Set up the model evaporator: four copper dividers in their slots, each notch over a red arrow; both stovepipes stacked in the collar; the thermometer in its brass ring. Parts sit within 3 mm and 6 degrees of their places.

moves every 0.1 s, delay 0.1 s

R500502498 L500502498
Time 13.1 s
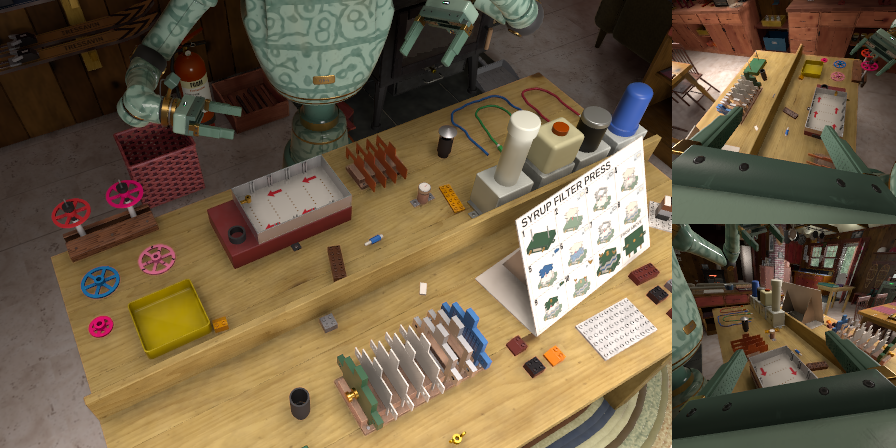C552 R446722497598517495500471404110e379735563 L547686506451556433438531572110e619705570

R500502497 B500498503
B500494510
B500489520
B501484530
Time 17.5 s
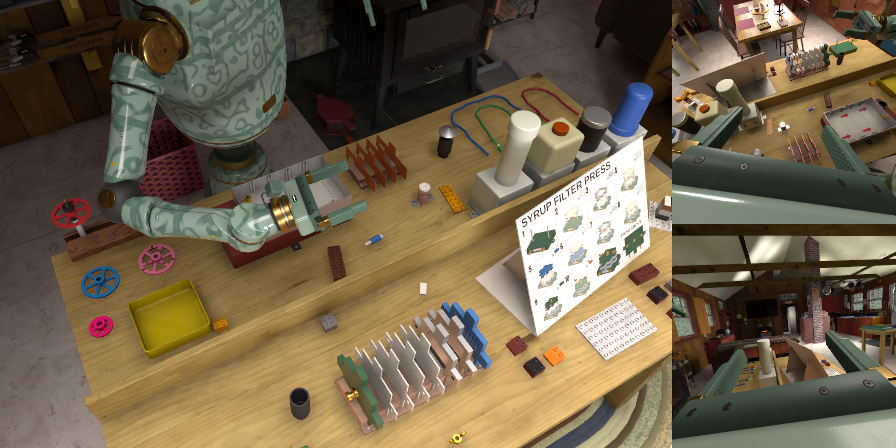C552 R513702427595475520519495402110e397726437 L537687548524556421405531493110e529705644

R514525434517528510500e486487493
R508535433517529514500
R500544436517528517500
R491550440516527519500e485488495
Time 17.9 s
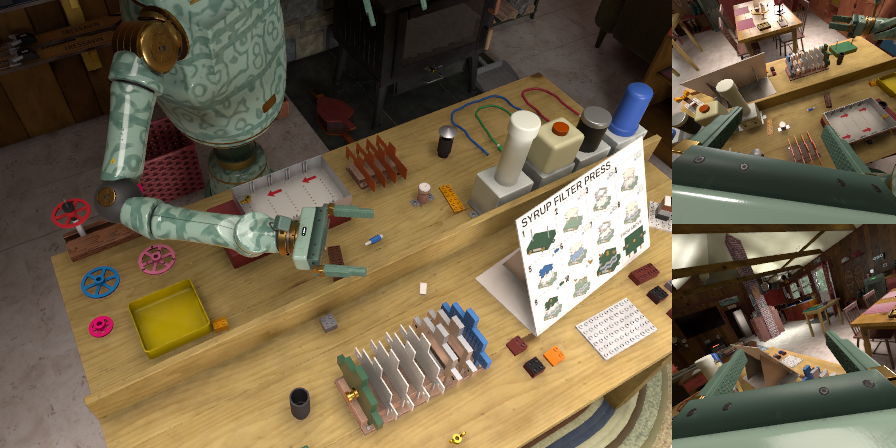C552 R516716399597495475476520405110e398720433 L537687548524556421405531493110e529705644

R483554447515526521500e485489496
R475558455515524524500e484487496
R469555462513521524500e483486495
R464551469512519524500e482485495
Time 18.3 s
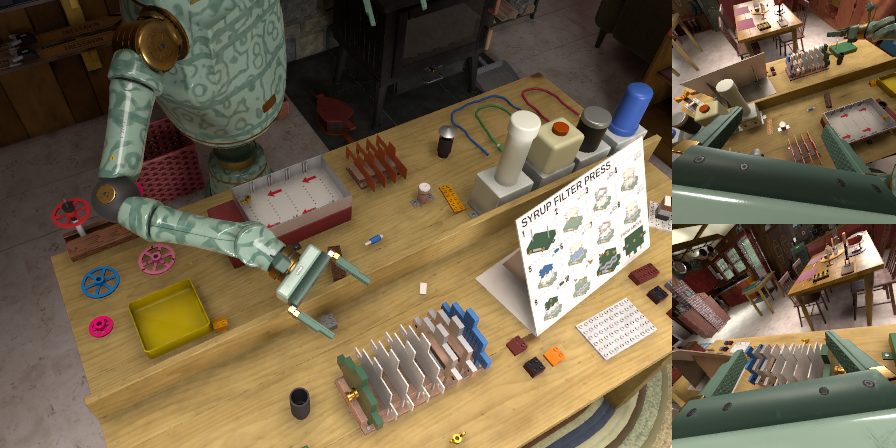C552 R506738380578533446438523425110e399716431 L537687548524556421405531493110e529705644

R462546476511517523500
R462539483510515521500
R464533487509512519500
R468527491508510516500
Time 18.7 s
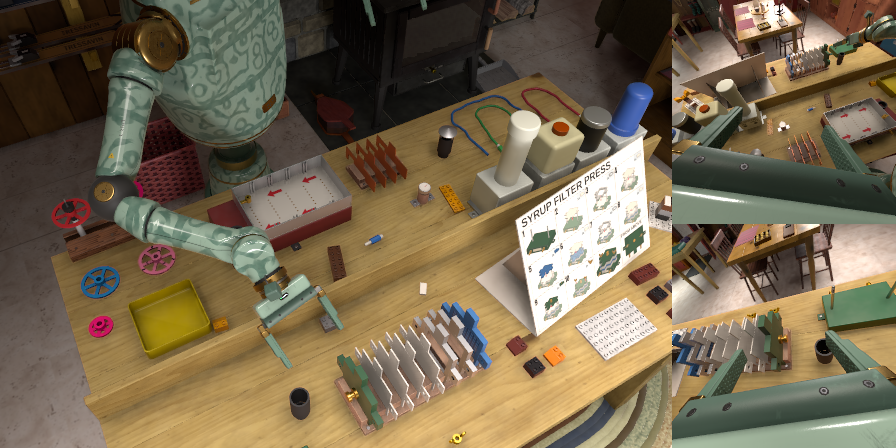C552 R489755373550562440418511443110e399714429 L537687548524556421405531493110e529705644

R474520494506508513500
R479515494504506511500
R486510495503504508500
R493506496502502504500
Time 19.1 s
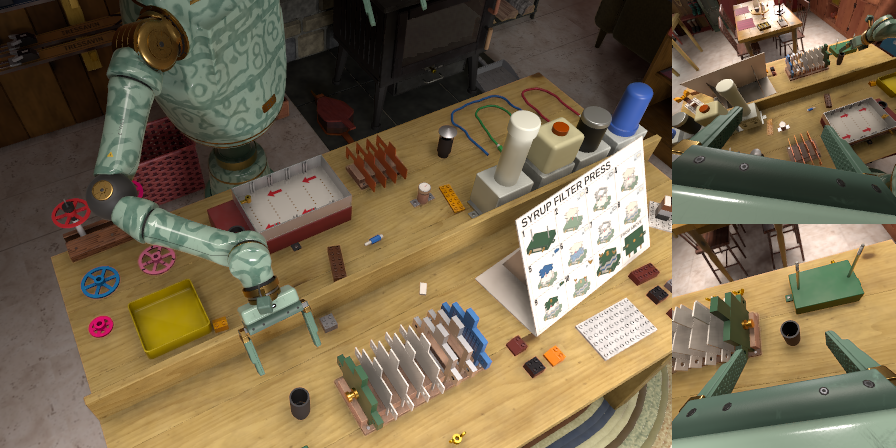C552 R479762372534573441413501451110e399713429 L537687548524556421405531493110e529705644

hold
R501503497
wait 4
R502503497
R503504496
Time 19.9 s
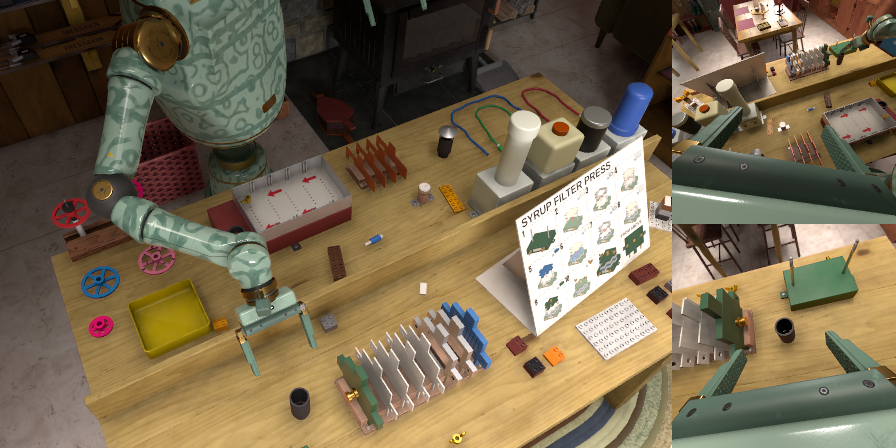C552 R479762372533574441413500451110e399713429 L537687548524556421405531493110e529705644

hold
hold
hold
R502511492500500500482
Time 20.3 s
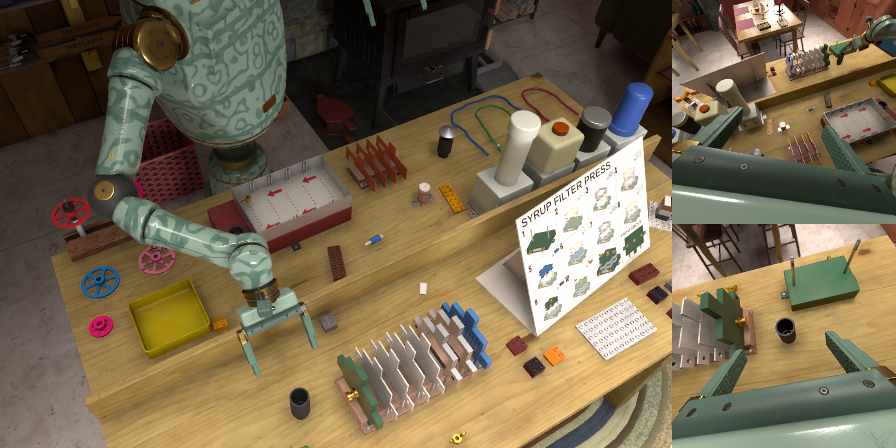C552 R479763372533574441413500451110e399713429 L537687548524556421405531493110e529705644

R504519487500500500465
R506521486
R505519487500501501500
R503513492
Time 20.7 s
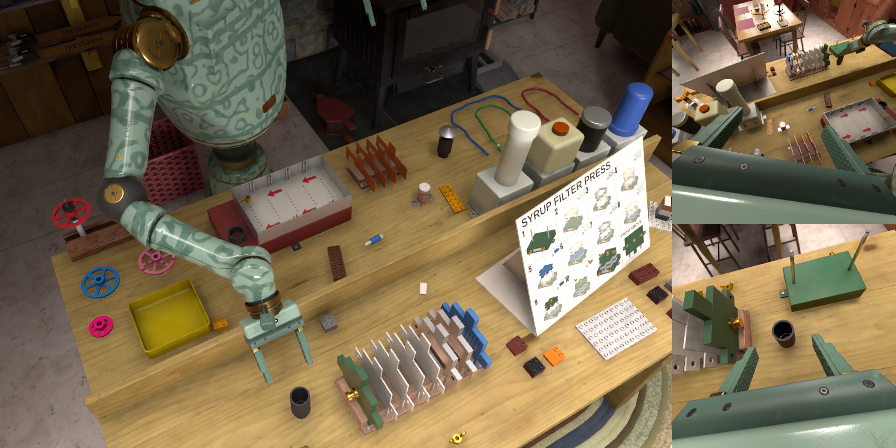C552 R481770367532575442413500451075e404717430 L537687548524556421405531493110e529705644

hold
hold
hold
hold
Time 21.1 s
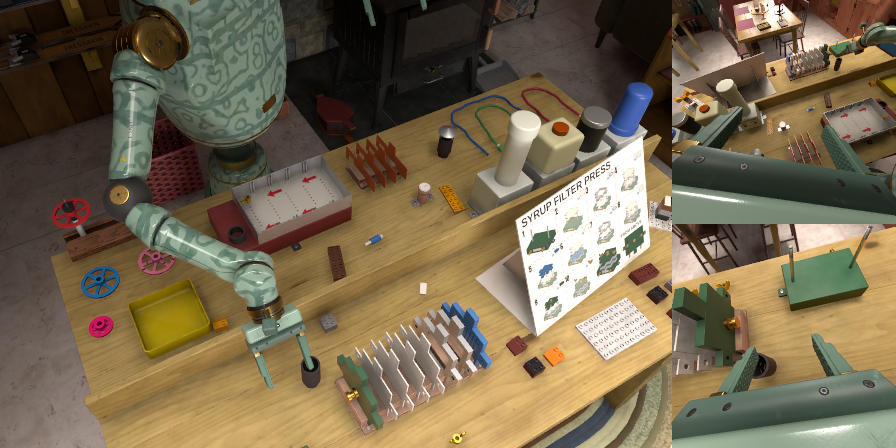C552 R481771367532575441413499452075e405717430 L537687548524556421405531493110e529705644

hold
hold
R503501504500499500500
R505499512501497500495
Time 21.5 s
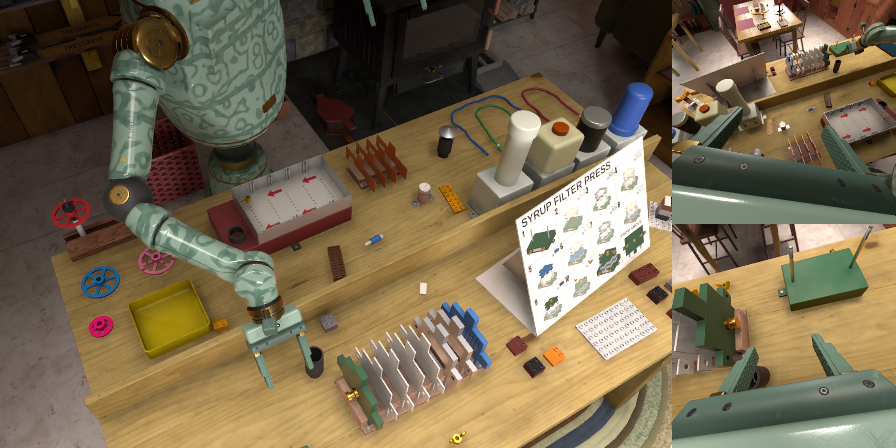C552 R481770368532574442413499451075e404717430 L537687548524556421405531493110e529705644

R506498522502494501500
R507497529503493502497
R508496532503493502500
R508497531503493502500
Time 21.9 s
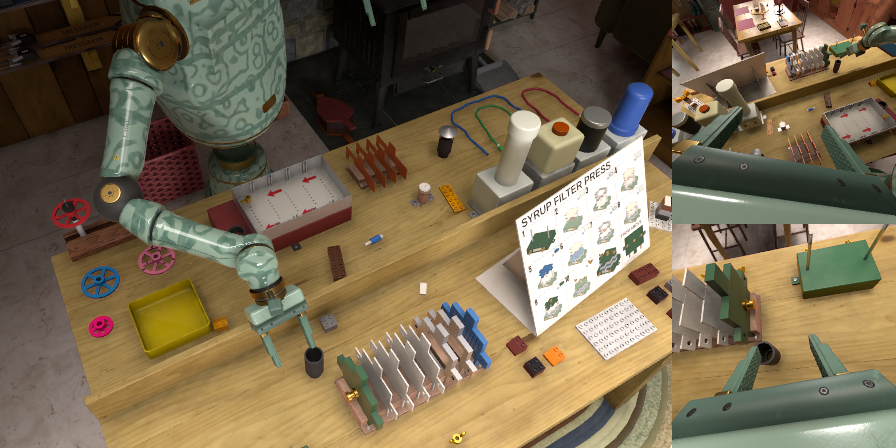C552 R484768381536577448418499442067e400715430 L537687548524556421405531493110e529705644

R506498523502494501500
R505499515502496501500
R503501506
hold
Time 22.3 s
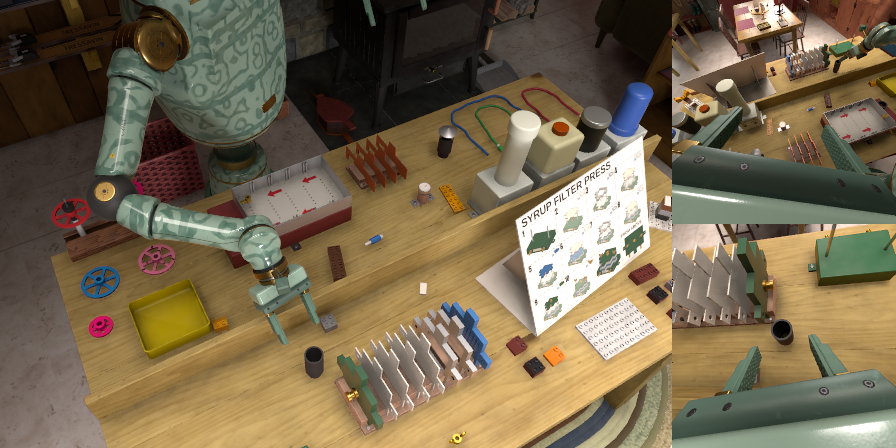C552 R485766390538579452422500437067e398714429 L537687548524556421405531493110e529705644

R501503497500500500500
R501502497
R502503497
R505508494
R508515491
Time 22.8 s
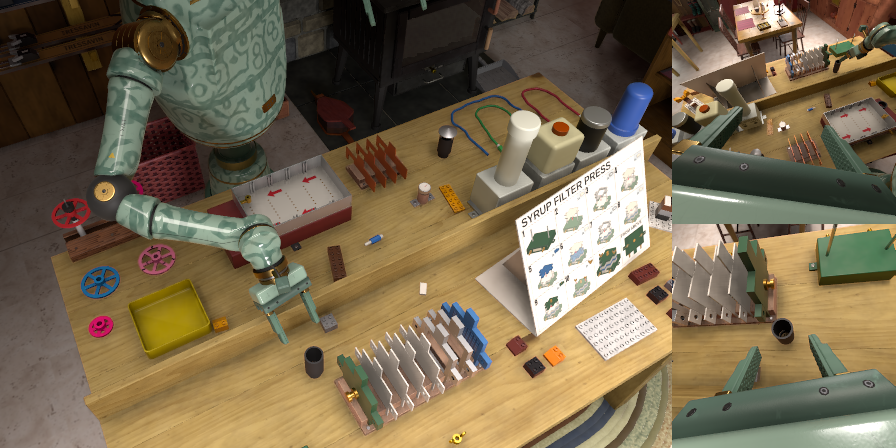C552 R485767390539579452422500437067e399715430 L537687548524556421405531493110e529705644

R511521487
R512525484
R512526484
R512524484
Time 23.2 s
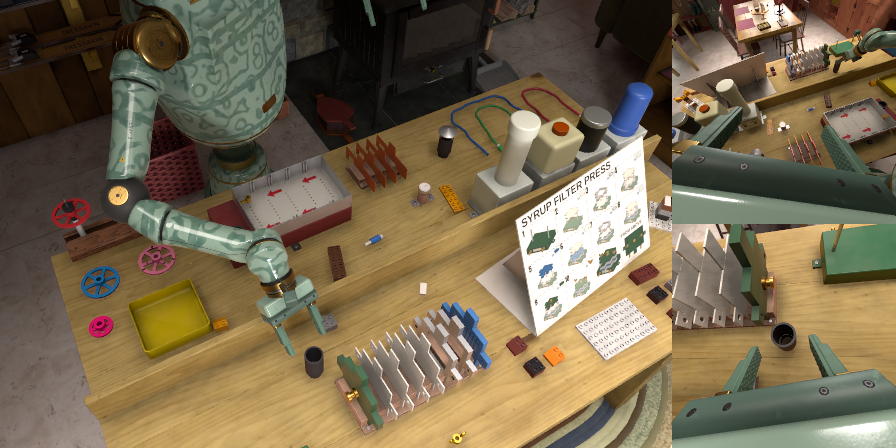C552 R490776385538579452422500437067e406720432 L537687548524556421405531493110e529705644

R510521486
R508516488
R505511492
hold
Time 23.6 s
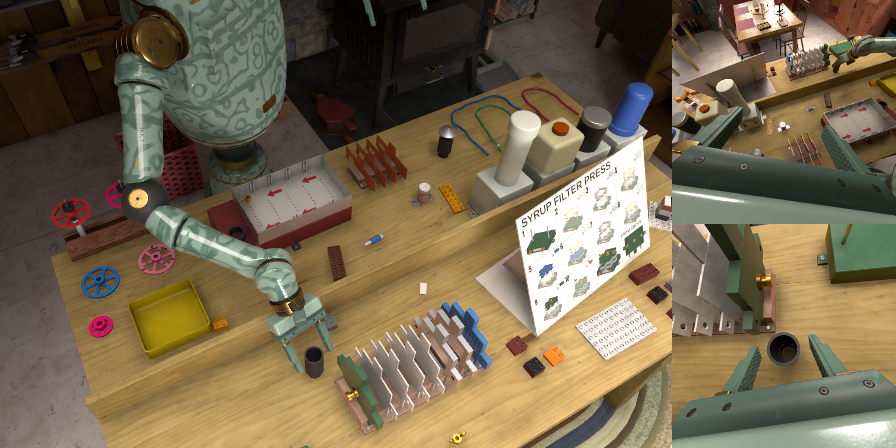C552 R493783380538579452422499437067e412722433 L537687548524556421405531493110e529705644

hold
R502503497500500500460
R502503497500500500460
R502503497500500500460
